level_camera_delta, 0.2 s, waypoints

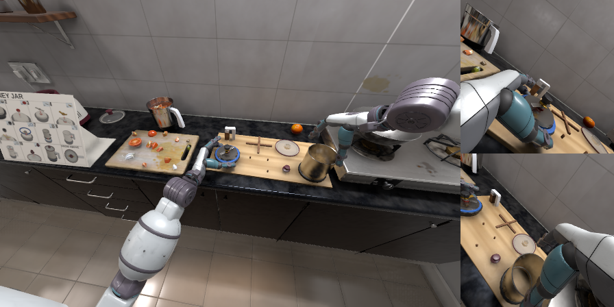R 345 386 394, 0 100 0, -21 0 98, 119, tips 22 -13 152, 34 129 154, 9 129 154. L -18 503 459, 86 31 41, 39 14 -91, 118, tips 24 -3 155, 38 -152 142, 7 -131 154. Base. Head 10 47. Camera 544, 0 73 68, 100 0 0

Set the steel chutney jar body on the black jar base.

R501504498500471500500t500501501i500498501m500499500 L500501500500500500485t497475500i500500500m500524501 B500500500
